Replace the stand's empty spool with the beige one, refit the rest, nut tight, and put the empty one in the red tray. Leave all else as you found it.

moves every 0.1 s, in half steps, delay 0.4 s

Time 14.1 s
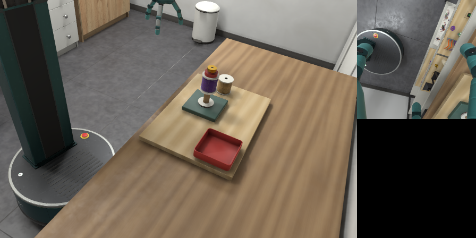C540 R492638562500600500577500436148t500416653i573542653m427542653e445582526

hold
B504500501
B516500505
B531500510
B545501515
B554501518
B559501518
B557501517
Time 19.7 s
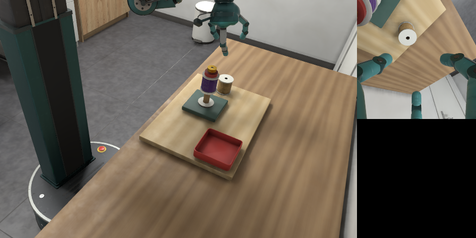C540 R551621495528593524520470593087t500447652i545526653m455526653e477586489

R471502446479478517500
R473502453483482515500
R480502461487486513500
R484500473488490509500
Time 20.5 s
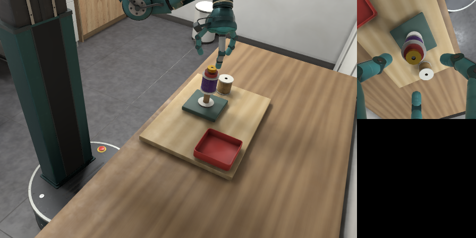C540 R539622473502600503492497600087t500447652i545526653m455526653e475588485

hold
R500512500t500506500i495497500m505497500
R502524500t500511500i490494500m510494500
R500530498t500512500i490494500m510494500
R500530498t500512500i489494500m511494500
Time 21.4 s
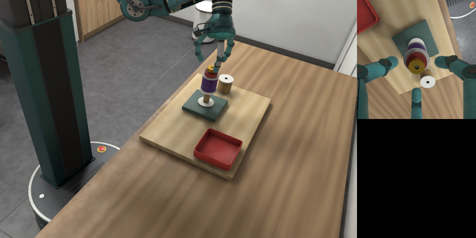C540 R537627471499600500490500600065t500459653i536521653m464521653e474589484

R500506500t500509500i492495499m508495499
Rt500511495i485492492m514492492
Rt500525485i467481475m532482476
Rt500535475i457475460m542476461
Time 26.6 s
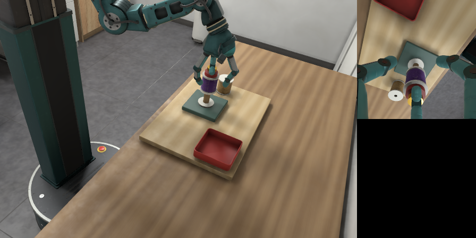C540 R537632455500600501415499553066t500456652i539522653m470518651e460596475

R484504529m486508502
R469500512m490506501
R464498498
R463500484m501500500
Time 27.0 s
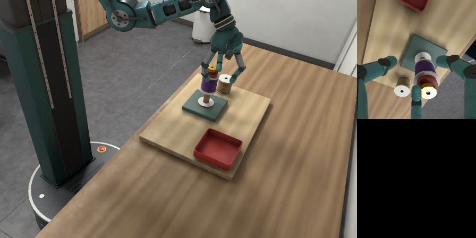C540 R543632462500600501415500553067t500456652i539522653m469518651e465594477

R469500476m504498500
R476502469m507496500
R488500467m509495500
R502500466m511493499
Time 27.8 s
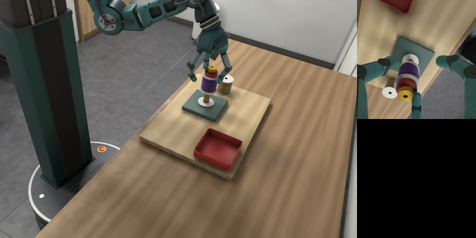C540 R532632458500600500415500553077t500456652i539522653m455526653e456598477

R538502528m497502501
R526502537m493504502
R514502541m490506502
R498504538m487507502
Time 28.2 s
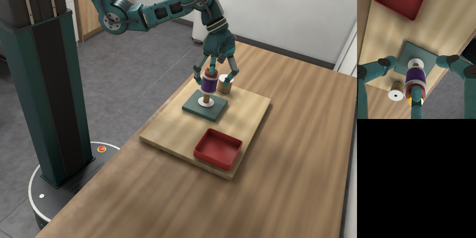C540 R537631455500600501415500553066t500456652i539522653m469518651e460596475

R484504529m486508502
R471500512m489506501
R464498498
R463500484m501499500
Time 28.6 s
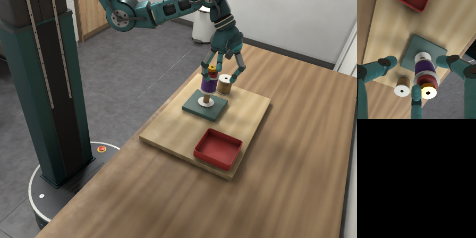C540 R543631462500600500415500553066t500456652i539522653m469518651e465594477

R467502476m505497500
R476500469m507496500
R488500467m510494499
R502500466m512493499
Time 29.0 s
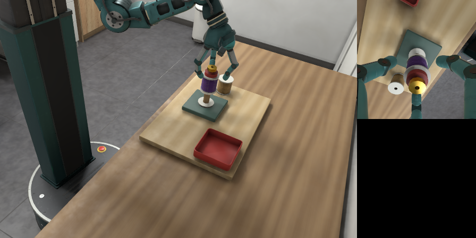C540 R536631464500600500415500553077t500456652i539522653m455526653e461596478

R516500469m513492499
R531500482m509495499
R542500500m505497499
R541500516
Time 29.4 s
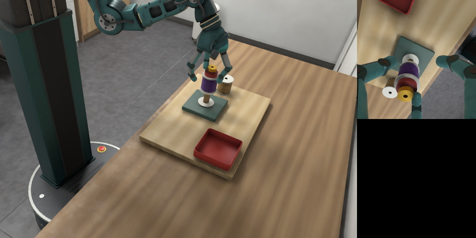C540 R532632459500600500415499553077t500456652i539522653m455526653e456598477

R538500528m496502501
R526502537m493504502
R516502541m490506502
R498504538m488507503
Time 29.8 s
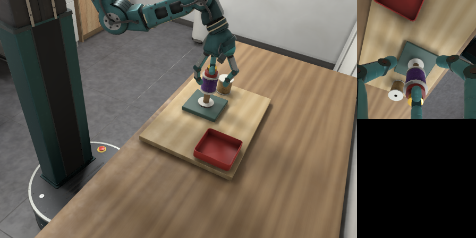C540 R537631455500600501415500553066t500456652i539522653m470518651e461596475

R484504529m486508503
R471500518m490506501
R471498512m494503500
R480500507m501500499
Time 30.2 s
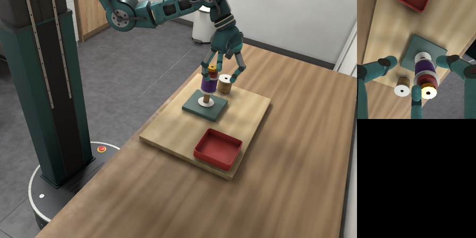C540 R543631462500600500415500553067t500456652i539522653m469518651e465594477

R494502502m504498499
hold
hold
hold
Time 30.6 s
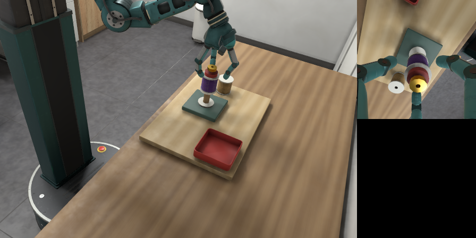C540 R537631465500600500415500553076t500456652i539522653m456525653e461596479

Rm501499500
hold
R498500498
hold
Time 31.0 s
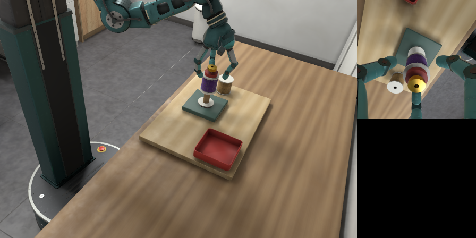C540 R537632466500600500415500553073t500456652i539522653m460523652e460597479

hold
R500500500m502499500
hold
R491500490
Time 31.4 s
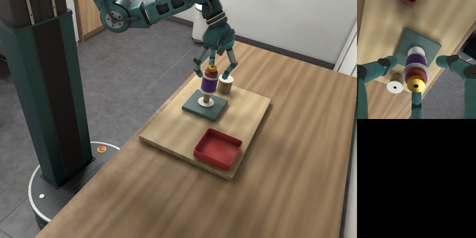C540 R537631465500600500415500553073t500456652i539522653m460523652e460597479

R476500473
R470500462m503498500
R476500459m507496500
R492500460m510494500
R510500463m512493499
R525500477m510494499
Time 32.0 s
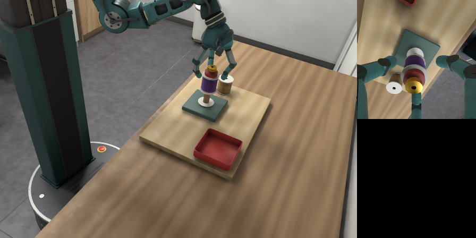C540 R535631464500600501415500553076t500456652i539522653m456525653e459597478

R536500494
R541502510
R539502522m498501500
R532502530m494504501
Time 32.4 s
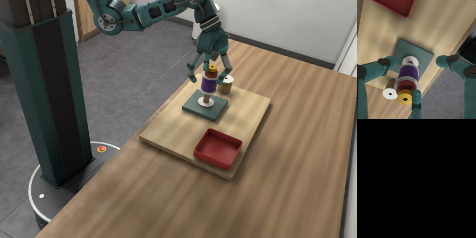C540 R532631456500600500415499553073t500456652i539522653m461523653e457598476

R520502539m490506502
R506504540m487507502
R490504535m485509503
R475502522m486508502
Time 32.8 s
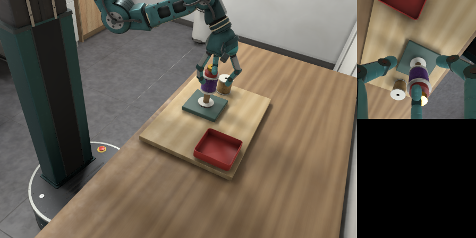C540 R539631456500600500415500553064t500456652i539522653m472516651e463595475

R464500504m491505501
R461498490m499500500
R465500480m504498499
R472500474m507496499
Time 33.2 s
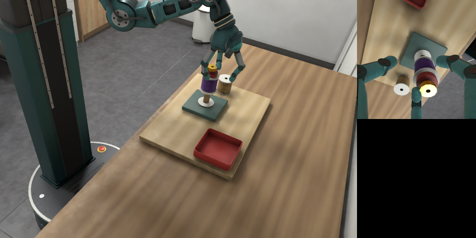C540 R542631463500600500415500553071t500456652i539522653m463521652e464595478

R482500467m510494499
R494500466m511494499
R510500465m512493499
R525500477m510494499
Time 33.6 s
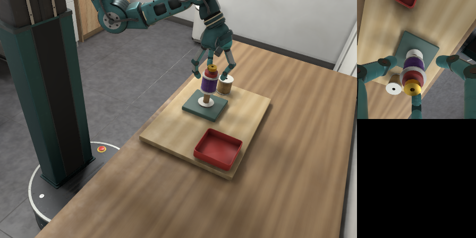C540 R534631463500600500415500553078t500456652i539522653m453527653e458597478

R538500492m507496499
R543500508
R541500522m499501500
R534502532m495503501
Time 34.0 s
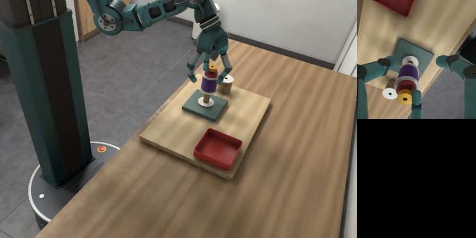C540 R532631457500600500415500553073t500456652i539522653m460523652e457598476

R522502541m491505502
R506502540m488507503
R490504535m486508503
R475504522m486508502
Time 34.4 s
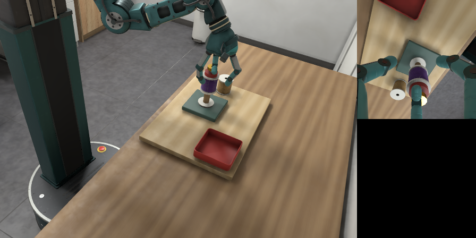C540 R539631456500600500415500553064t500456652i539522653m472516650e463595475

R462502506m490506501
R461498492m495503500
R465500480m499501500
R472500472m502499500
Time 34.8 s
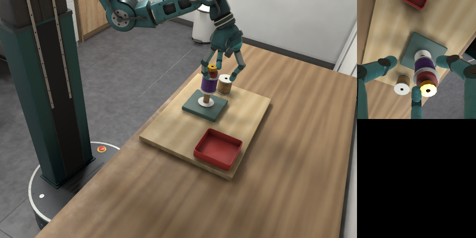C540 R542631463500600500415500553069t500456652i539522653m465520652e464595478

R482500469m505497500
R496500468m508496500
R510500469m510494500
R525500477m511494499
